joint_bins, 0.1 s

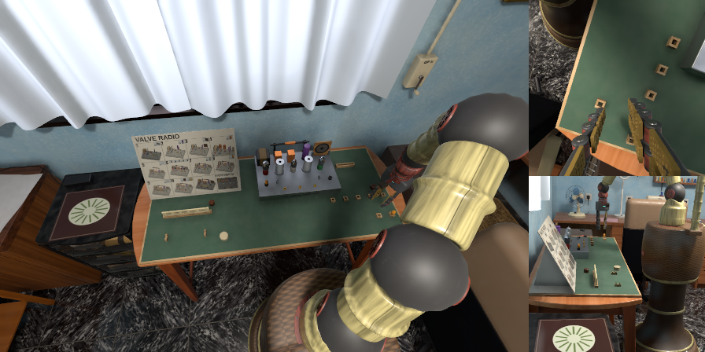R joints 48 18 37 90 1 35 25, 401 -404 118, 0 2 -100, 96 28 1, 36. Torso joints 263. Base. Camera 47 170 960, 56 -13 -82, -23 -97 0

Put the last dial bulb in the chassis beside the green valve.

135 132 127 124 130 128 105 70 128 128 128 128
